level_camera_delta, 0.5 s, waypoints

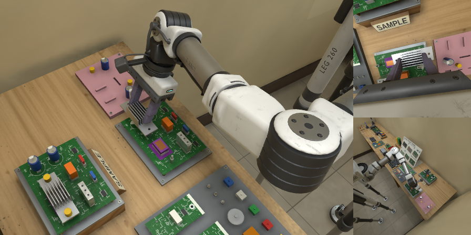R -40 675 520, -28 94 -21, -60 0 80, 50. Base. Camera 758, 5 80 60, 100 -7 0

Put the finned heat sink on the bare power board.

R555505442500500499487 B500500500
